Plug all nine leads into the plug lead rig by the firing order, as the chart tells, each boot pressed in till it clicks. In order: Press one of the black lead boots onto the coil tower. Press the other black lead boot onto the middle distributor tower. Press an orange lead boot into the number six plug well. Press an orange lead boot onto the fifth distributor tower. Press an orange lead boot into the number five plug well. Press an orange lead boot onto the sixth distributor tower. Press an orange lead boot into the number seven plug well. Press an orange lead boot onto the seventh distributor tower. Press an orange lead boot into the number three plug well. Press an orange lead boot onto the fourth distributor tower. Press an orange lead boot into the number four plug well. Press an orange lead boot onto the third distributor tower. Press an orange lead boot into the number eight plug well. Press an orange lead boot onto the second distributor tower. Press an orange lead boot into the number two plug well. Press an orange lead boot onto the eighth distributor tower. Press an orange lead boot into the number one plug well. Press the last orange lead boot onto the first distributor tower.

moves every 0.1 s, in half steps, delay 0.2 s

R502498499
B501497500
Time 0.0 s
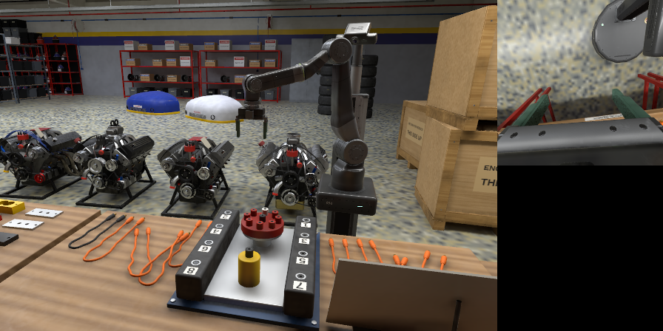C517 R504578610500600500596500473110e591486608

B505490501
B509480502
B514469503
R497502499 B518460504
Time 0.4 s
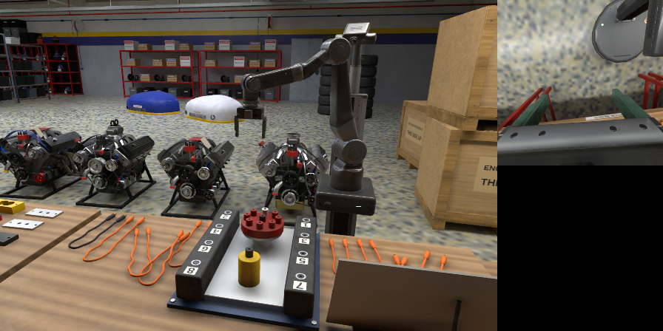C517 R500578609500600500596500473110e586486607

B521453504
B524448505
B526443505
B527441506
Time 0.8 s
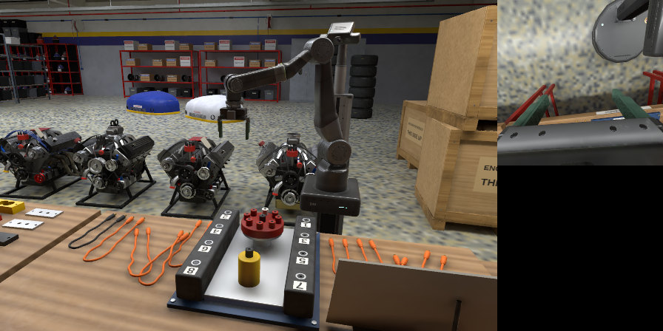C517 R478578604500600500597500475110e565486603

B527440506
B527441505
B526444505
B524449505
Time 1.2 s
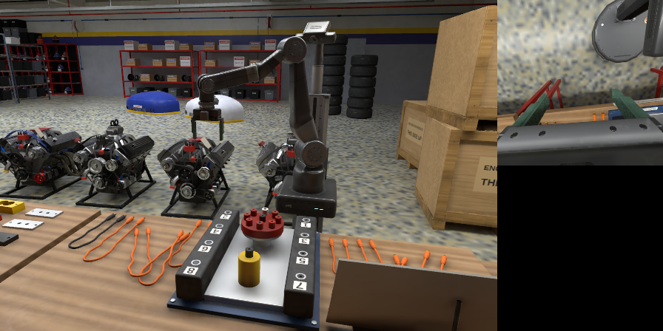C517 R450578597500600500597500476110e537486598

B520455504
B517462503
B513471503
B508482502
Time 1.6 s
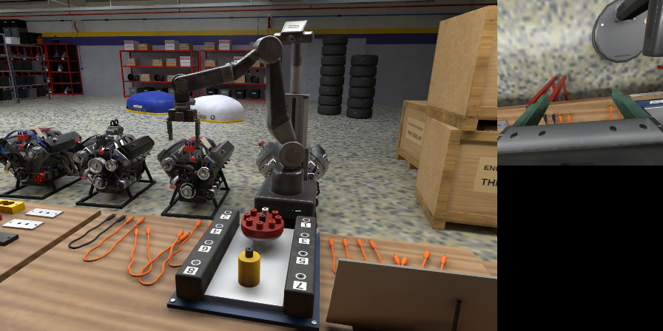C517 R429578591500600500597500478110e516486594

B504492501
hold
hold
hold
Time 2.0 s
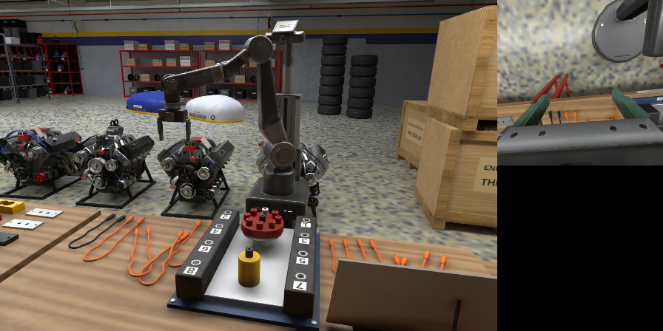C517 R424578590500600500598500478110e511486592

hold
hold
hold
hold
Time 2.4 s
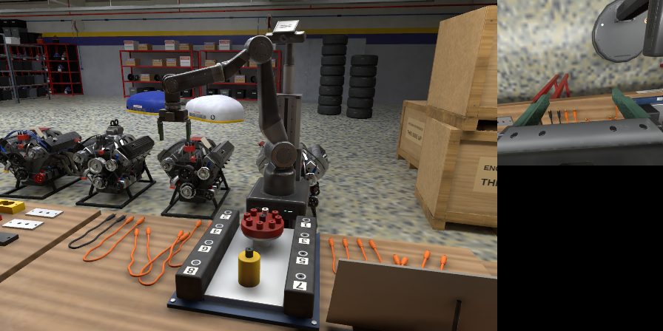C517 R424578590500600500598500478110e510486592

R502506499e500508500
R502522499e500522500
R502534499e500534500
R502534499e500536500
R503522501e500526500
hold
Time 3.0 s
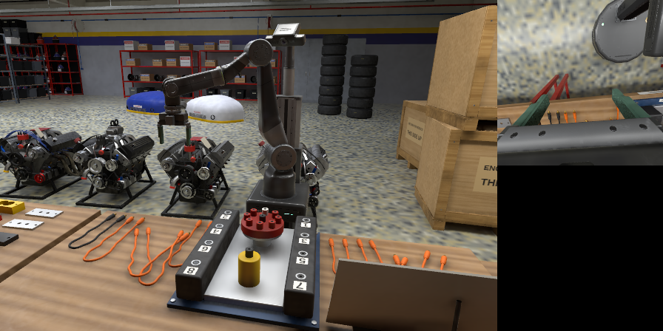C517 R424584590500600500598500478110e510492592

hold
hold
hold
hold
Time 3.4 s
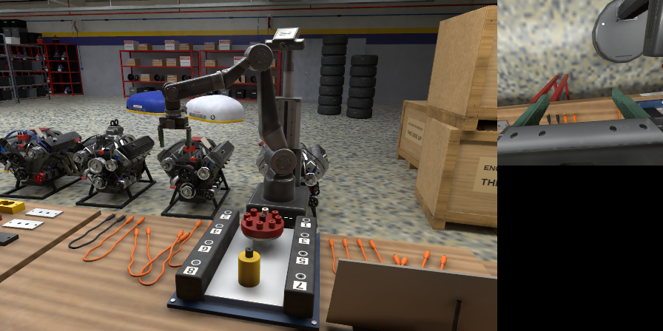C517 R424585590500600500598500478110e510494592

E505502
E524511
E548522
E562529
E554525
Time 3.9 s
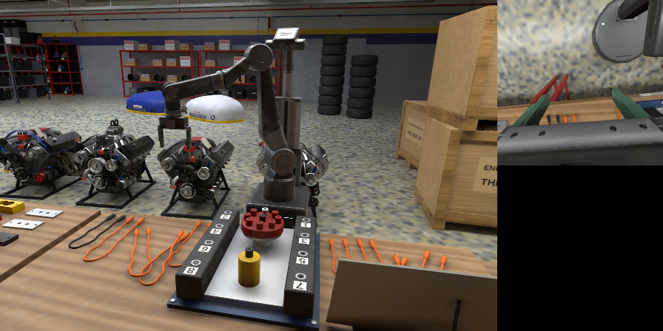C517 R424585590500600500598500478110e510494592

hold
hold
hold
hold
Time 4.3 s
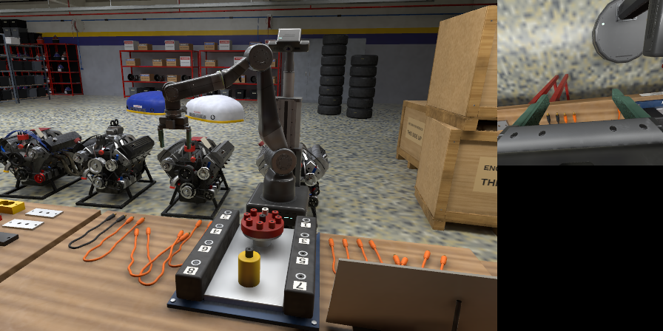C517 R424585590500600500598500478110e510494592

hold
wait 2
R497510486504500499497
R491522469510500498484
R482540447516502499500
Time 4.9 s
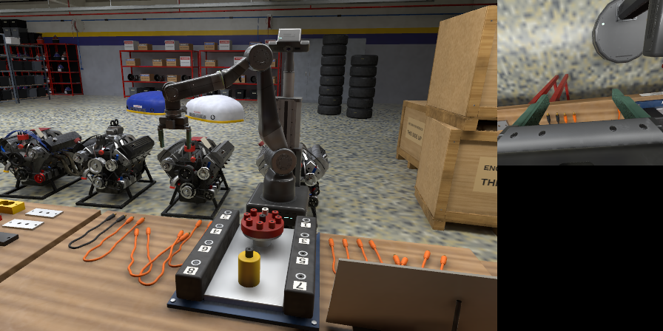C517 R423586589501600501598500478110e509494592

R474554428522502497471
R469564415528502496500
R468568409528502496483
R467568407528502498500
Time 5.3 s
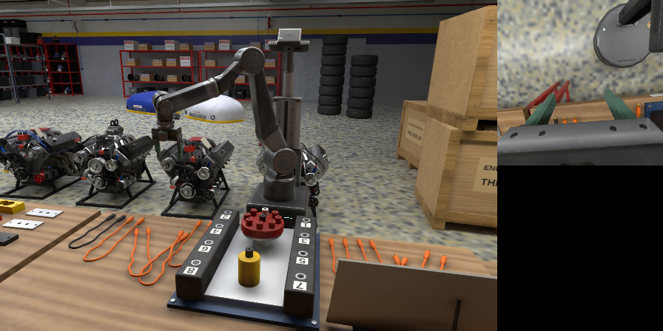C517 R418597574504598517597501477081e497499581

R468568409528504498486
R468568409528504496500
R468568409528502496487
R468568409528502496500
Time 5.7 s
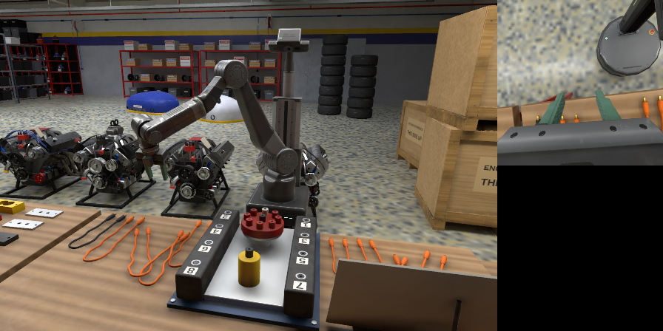C517 R410613554507592538597503475053e480513562

R468566409528502496487
R469564413528502496500
R472558420526502496496
R481544441518502498500
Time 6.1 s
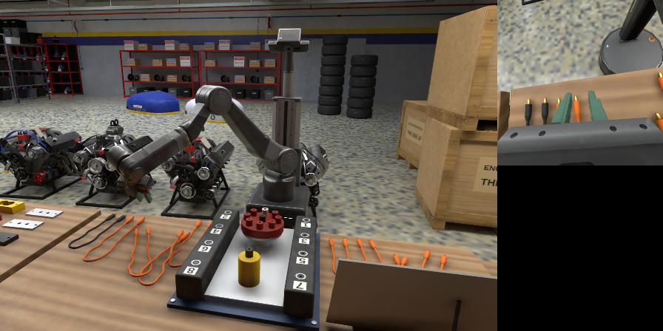C517 R403627534511581557596505474027e468537540

R488528464512500499500
R495510485
hold
hold
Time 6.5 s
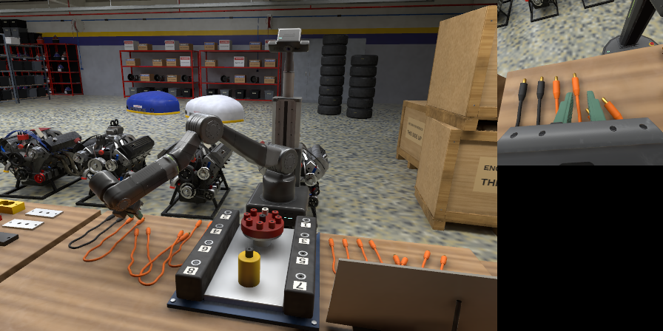C517 R399635524513574566596507474023e463554531

R502498502
hold
hold
hold
R502496502
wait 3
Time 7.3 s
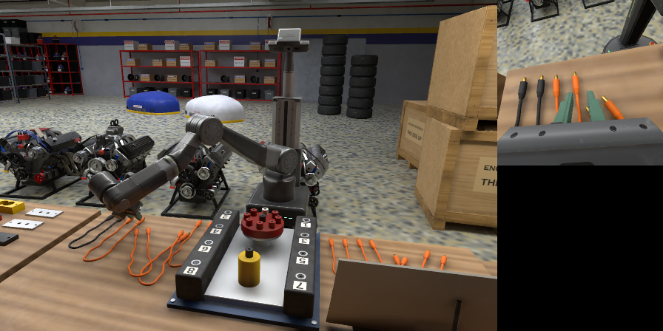C517 R399634524512575565596507474023e463554531

R490498512
R473500524502500500505
R448502542504502499500
R432506554504502499508
R429512559504500499500
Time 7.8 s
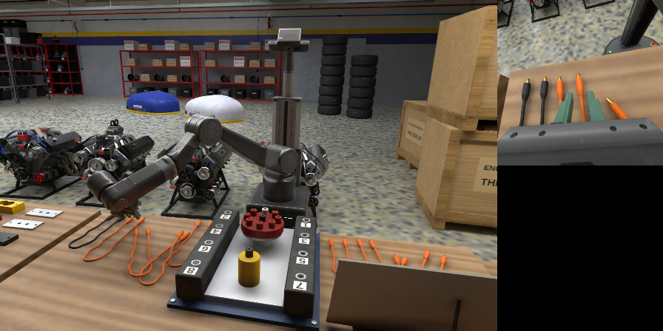C517 R395634527513574566596507474023e459558533

R438518554504500501500
R458528542504500501500
R480534529
R495530515
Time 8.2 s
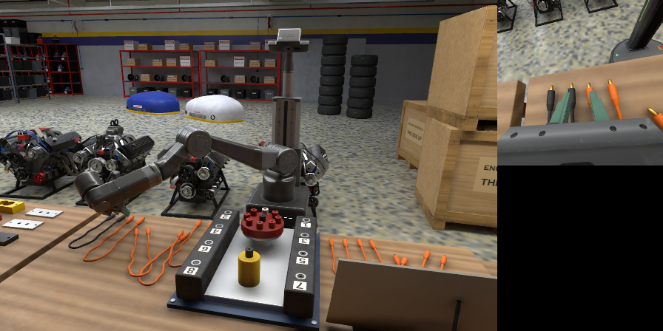C517 R380638539514572568596507473031e450570538

R500520510
hold
R503502503
hold
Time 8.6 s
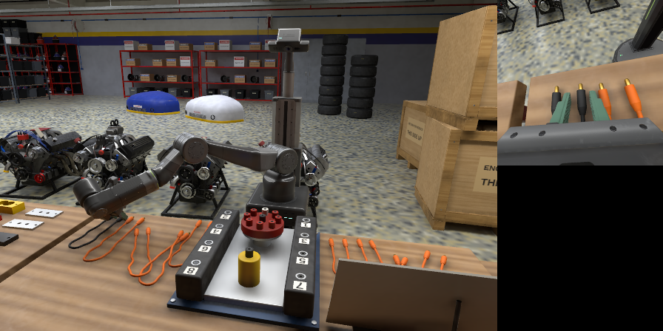C517 R378644542513571569596507474032e449572539

hold
R503502503500500500468
hold
hold
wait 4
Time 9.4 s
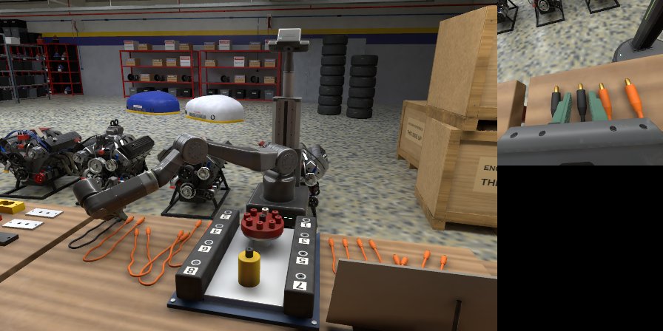C517 R379644542514571569596507473015e449572539

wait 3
R500486502495500503500
R500468500489500505500
R501444496481500506500
R504432489473500508500
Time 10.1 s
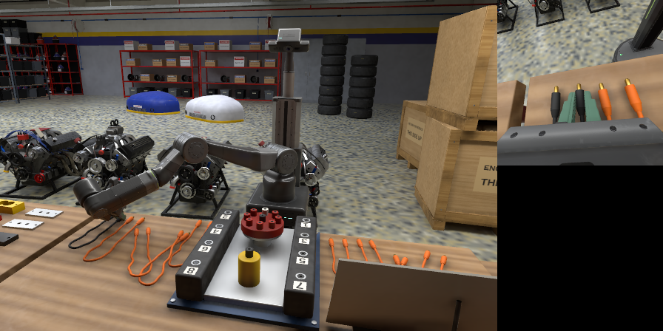C517 R378642542513573567596507473014e450568540

R506430480466500512500
R508436472460502513500
R509442467455502512500
R509444465454500512500
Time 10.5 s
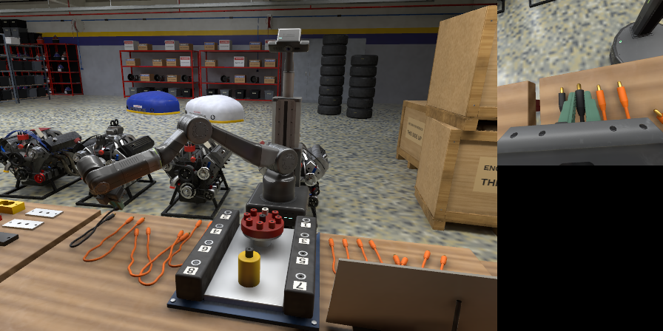C517 R379629539507587549596508472014e456548546

R509444465454500514500
R509444465454502514500
R508442463454502514500
R508442463454500514500
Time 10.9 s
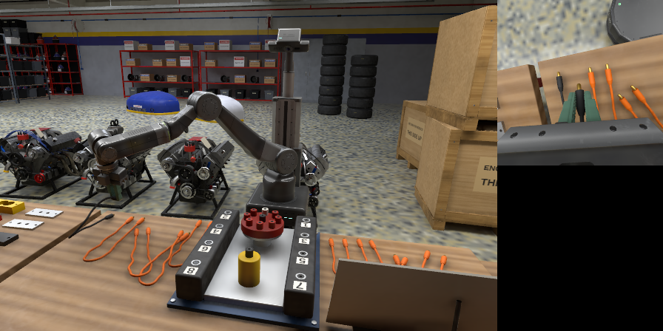C517 R380617531498598518595507468014e465530554

R509440465454500514500
R507440468454502514500
R507438466454502512500
R509438465454500512500
